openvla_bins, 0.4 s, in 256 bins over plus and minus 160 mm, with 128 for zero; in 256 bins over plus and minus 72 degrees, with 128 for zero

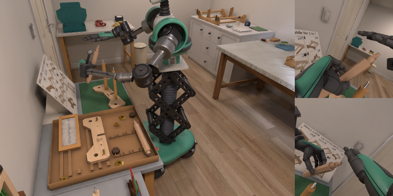R -317 -322 1340, -46 78 41, -87 -32 -38, 29, tips 56 104 74, 27 143 97, 5 153 102, -18 145 98, -39 121 88. L -351 -214 1317, 38 -6 92, 86 39 -32, 23, tips 15 -27 124, 21 -65 126, 4 -65 125, -12 -64 122, -27 -62 110. Base. Camera 750, 0 -84 -54

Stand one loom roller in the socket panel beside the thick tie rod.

128 128 128 128 128 128 78 128 128 128 128 128 128 128 128 128 128 128 128 128 128 128 130 120 154 148 143 113 22 128 128 128 128 128 128 128 128 128 128 128 128 128 128 128 128 128 128
